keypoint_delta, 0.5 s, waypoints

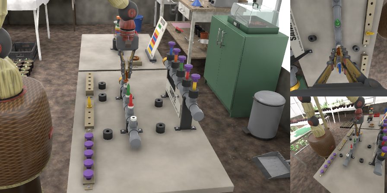R -61 553 1278, -1 100 0, -99 -1 -15, 9. Camera 697, 2 46 89, 100 -4 0

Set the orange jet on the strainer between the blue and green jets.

R501510495496500499505500500
